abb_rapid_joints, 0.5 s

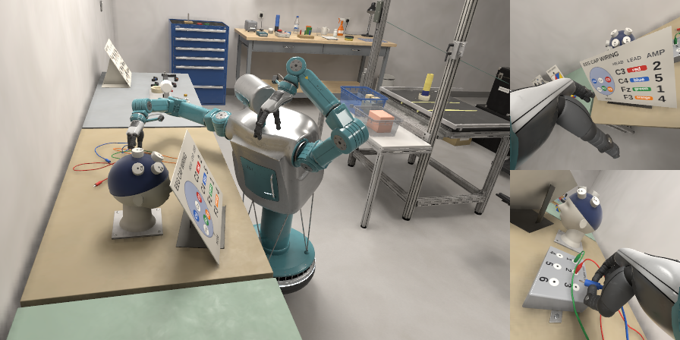R joints 93 90 -51 113 109 -50 -6, 579 -347 98, 21 27 -94, 84 45 31, 1, tips 18 33 107, 19 54 110, 6 45 63. L joints 167 45 -69 108 111 -115 70, 429 194 326, 0 0 -100, -100 0 0, 96, tips 15 12 123, 21 -106 124, 4 -106 125. Torso joints 34. Base. Camera 1441 915 793, -72 -54 -45, -63 77 8
T_ROB_R: MoveAbsJ [92.9,90.0,-51.3,113.4,108.9,-49.9,-5.5], vmax, fine, tool0;
T_ROB_R: g_MoveTo 1.5;
T_ROB_R: Set_thumb [17.9,33.2,107.0];
T_ROB_R: Set_index [18.5,54.4,109.6];
T_ROB_R: Set_middle [6.3,45.0,62.8];
T_ROB_L: MoveAbsJ [166.8,44.6,-69.2,108.3,110.8,-115.1,70.2], vmax, fine, tool0;
T_ROB_L: g_MoveTo 96.0;
T_ROB_L: Set_thumb [15.2,12.0,123.1];
T_ROB_L: Set_index [21.2,-105.7,124.2];
T_ROB_L: Set_middle [4.1,-106.2,125.3];
Set_torso [33.7];
Set_base [0.0,0.0,0.0];

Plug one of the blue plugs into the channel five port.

T_ROB_R: MoveAbsJ [94.3,84.2,-48.7,114.5,107.8,-54.0,-19.9], vmax, fine, tool0;
T_ROB_R: g_MoveTo 0.0;
T_ROB_R: Set_thumb [17.6,37.8,104.0];
T_ROB_R: Set_index [20.1,45.9,104.7];
T_ROB_R: Set_middle [6.2,45.1,62.9];
Set_base [0.0,-0.2,0.0];
